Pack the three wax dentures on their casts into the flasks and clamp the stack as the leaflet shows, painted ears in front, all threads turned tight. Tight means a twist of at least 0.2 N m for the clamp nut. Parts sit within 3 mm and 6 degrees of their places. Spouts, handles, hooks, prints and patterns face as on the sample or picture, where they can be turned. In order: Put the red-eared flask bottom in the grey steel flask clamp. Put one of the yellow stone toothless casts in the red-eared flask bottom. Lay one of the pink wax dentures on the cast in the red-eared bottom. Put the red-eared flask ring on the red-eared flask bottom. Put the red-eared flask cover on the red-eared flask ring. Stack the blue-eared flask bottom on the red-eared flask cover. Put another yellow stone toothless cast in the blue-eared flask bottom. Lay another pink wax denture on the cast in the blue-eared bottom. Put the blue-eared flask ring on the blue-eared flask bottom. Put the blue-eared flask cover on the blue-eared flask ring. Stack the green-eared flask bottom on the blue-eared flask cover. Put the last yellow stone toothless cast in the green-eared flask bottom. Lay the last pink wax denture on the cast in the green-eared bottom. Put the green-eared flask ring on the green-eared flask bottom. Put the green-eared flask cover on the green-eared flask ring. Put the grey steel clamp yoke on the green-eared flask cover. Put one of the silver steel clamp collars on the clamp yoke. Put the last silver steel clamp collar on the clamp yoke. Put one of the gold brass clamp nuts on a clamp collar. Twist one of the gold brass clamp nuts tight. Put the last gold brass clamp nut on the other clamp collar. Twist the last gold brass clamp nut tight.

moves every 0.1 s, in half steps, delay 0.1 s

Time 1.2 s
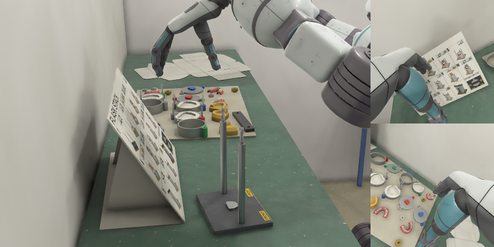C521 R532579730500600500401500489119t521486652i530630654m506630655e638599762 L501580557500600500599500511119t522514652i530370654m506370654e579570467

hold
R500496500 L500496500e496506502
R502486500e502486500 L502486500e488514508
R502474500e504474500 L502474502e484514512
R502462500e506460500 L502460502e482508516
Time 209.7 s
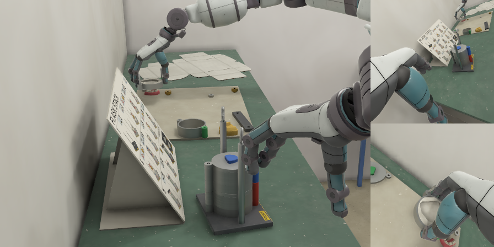C521 R465630710500600501401500485083t522507653i530611655m506609654e601553710 L541590420497597522568519429119t522514652i530370654m506370654e669547378

R522424421e529472511
R529448405500504498500e527482507
R528456399500506500500e521486508
R530470395500508498500e515488505
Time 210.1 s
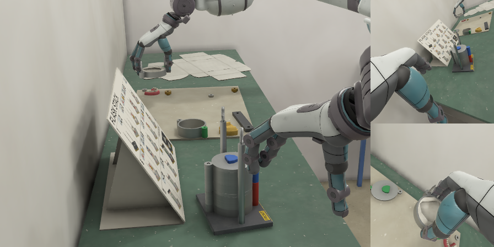C521 R470616693500600501401500487083t521507653i530611655m506609654e607547712 L542590420497597523568519429119t522514652i530370654m506370654e669547378

R530470395498510500500e506488501
R532474392498510500500e502488500
R532476392498508498500e496486496
R530472393500508498500e489480493
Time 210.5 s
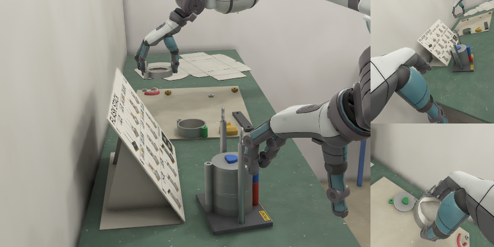C521 R476610670499600501400499494083t521507653i530611655m506609654e609545713 L541590420497597523568519429119t522514652i530370654m506370654e669547378

R532476392500510498500e479480488
R532474392500510500500e477478486
R532472392498510500500e470478483
R532476394500510498500e466472479
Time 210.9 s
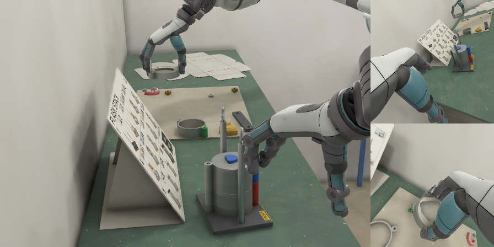C521 R483605647500600501400500501083t521507653i530611655m506609654e606541711 L541590420497597522568519429119t522514652i530370654m506370654e669547378

R530474393500510498500e459466474
R530474393500510498500e455466470
R530470393500510500500t501535496i500475499e453464466
R532474392500508500500e448464461
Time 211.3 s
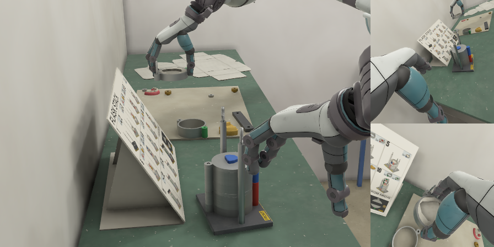C521 R489600625500600501400500509083t521507653i530611655m506609654e597535706 L541590420497597522568519429119t522514652i530370654m506370654e669547378

R532476392500508498500e443462453
R530472393500510498500e441458448
R532474392500510500500e440454440
R532474392500510500500e439454434
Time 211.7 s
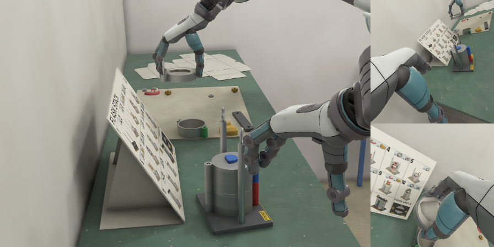C521 R496594602500600501401500517083t521507653i531611655m506610654e585526696 L541590420497597522568518429119t522514652i530370654m506370654e669547378

R532474394500510498500e439458428
R530474395500510498500e440458423
R530474393500510500500e441456415
R532474392500510500500e445454409
